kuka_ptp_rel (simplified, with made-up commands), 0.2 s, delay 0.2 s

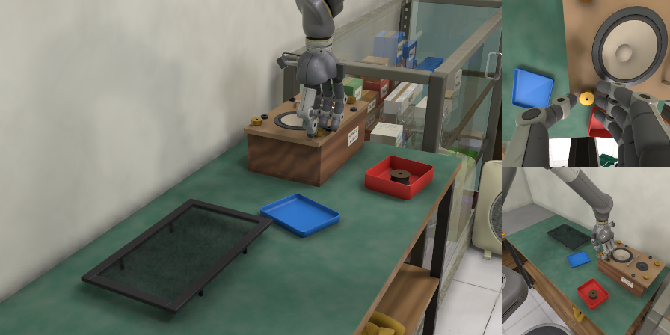R joints 0 41 -25 102 8 49 60, 574 -195 156, -2 -4 -100, -32 -95 4, 33, tips 0 -29 176, 30 26 178, 0 27 178, -30 26 178. Torso joints 842. Base. Camera 378 1218 683, 22 -88 -41, -97 -24 -1

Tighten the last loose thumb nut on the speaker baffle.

PTP_REL {A1 5.15, A2 -1.13, A3 6.23, A4 0.79, A5 -4.82, A6 -2.07, A7 -19.40}
GRIP(33.2)
